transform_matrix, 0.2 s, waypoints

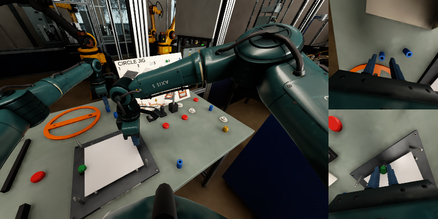R 380 109 911, 0 0 -100, -98 -18 0, 20. L 625 326 907, -2 -1 -100, -86 -50 2, 37. Base. Head 0 38. Camera 116 0 1263, 79 0 -62, 0 -100 0
right matrix: 0.178 -0.984 0.001 0.380 -0.984 -0.178 0.000 0.109 0.000 -0.001 -1.000 0.911; gripper: 0.020
left matrix: 0.502 -0.865 -0.016 0.625 -0.865 -0.502 -0.006 0.326 -0.003 0.016 -1.000 0.907; gripper: 0.037
base: 0.000 0.000 0.000
head: 0.002 0.662

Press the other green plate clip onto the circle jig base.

right matrix: 0.179 -0.984 0.002 0.380 -0.984 -0.179 0.001 0.109 0.000 -0.002 -1.000 0.911; gripper: 0.000
left matrix: 0.502 -0.865 -0.007 0.627 -0.865 -0.502 0.001 0.327 -0.004 0.006 -1.000 0.908
